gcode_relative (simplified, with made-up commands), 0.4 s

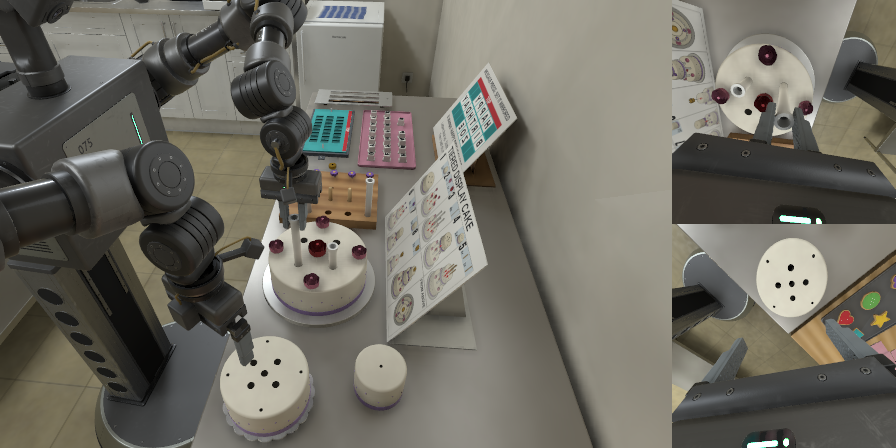R 432 -282 1044, 0 0 -100, 91 -42 0, 110. L 476 12 1025, 0 0 -100, -100 0 0, 23. Base. Camera 670 -595 1579, -13 74 -66, 98 17 0

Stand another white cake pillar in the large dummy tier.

T2 G91 G1 X0.5 Y-0.6 Z-50.7 A0.0 B0.0 C0.0 S21.0
